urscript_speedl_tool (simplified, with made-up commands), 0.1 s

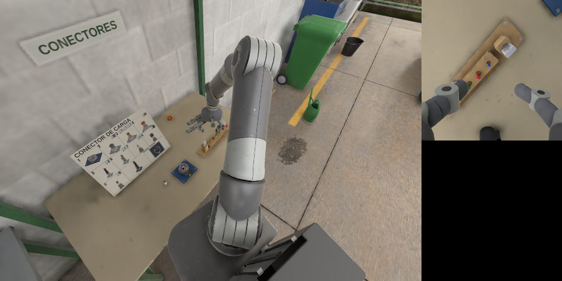R -4 786 675, -7 100 0, -100 -7 -1, 63, tips 0 -44 175, 30 125 157, 0 42 178, -30 124 158. Base. Camera 943, 0 80 60, 100 0 0

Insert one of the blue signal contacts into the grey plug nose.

speedl(in_tool([0.002, -0.006, 0.115, 0.00, 0.00, 0.00]), a=5)
rq_move(150)
set_thumb([0.000, 0.000, 0.000])
set_index([0.000, 0.000, 0.000])
set_middle([0.000, 0.000, 0.000])
set_ring([0.000, 0.000, 0.000])
set_base([0.000, 0.000, 0.00])
